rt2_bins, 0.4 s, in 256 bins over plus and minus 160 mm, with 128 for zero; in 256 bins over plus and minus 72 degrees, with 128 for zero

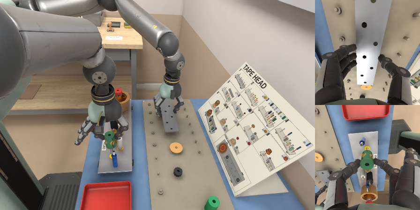R 404 -125 122, 1 0 -100, -100 1 -1, 27, tips 0 -24 144, 23 91 139, 0 20 146, -23 91 139. L 633 80 43, -1 -1 -100, 100 0 -1, 51, tips 0 35 145, 23 -33 147, 0 -33 147, -23 -34 147. Base. Camera 476 -539 583, 14 77 -63, 99 -12 7

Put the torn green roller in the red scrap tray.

0 130 117 169 128 128 128 231 128 128 128 128 125 130 128 128 128 128 125 129 128 128 128 128 128 128 182 128 128 128 128 128 128 128 128 128 128 128 128 128 128 128
